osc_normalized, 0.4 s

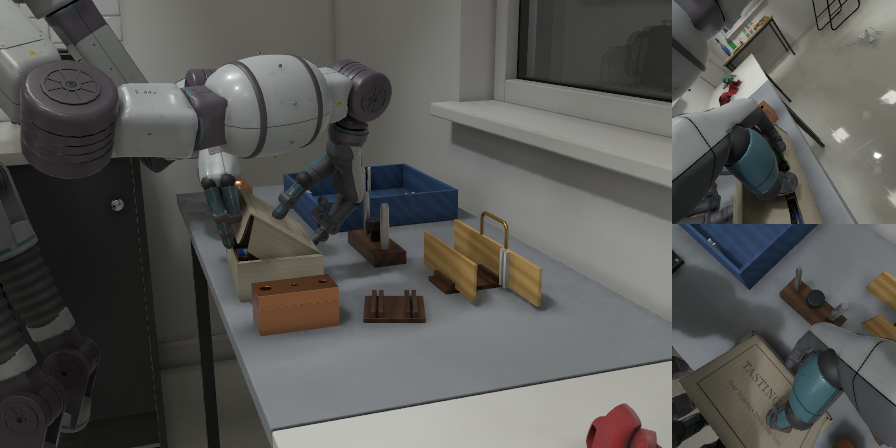R 599 -145 90, -68 -22 -70, 52 53 -67, 49, tips 21 11 153, 22 105 155, 9 54 93. L 478 -173 86, 10 2 -99, -27 96 -1, 23, tips 22 -28 153, 22 -88 154, 8 -54 93. Base. Camera 747 -1377 440, -7 96 -27, 100 6 -3

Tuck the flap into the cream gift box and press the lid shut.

[-0.005, 0.001, -0.003, 0.039, -0.033, -0.025, 0.24, 0.000, 0.000, 0.000, -0.008, 0.006, 0.000, 0.000, 0.000, 0.000, 0.028, 0.008, -0.001, -0.003, 0.016, -0.001, 0.62, 0.000, 0.000, 0.000, 0.000, 0.000, 0.000, 0.000, 0.000, 0.000, 0.000, 0.000, 0.000]
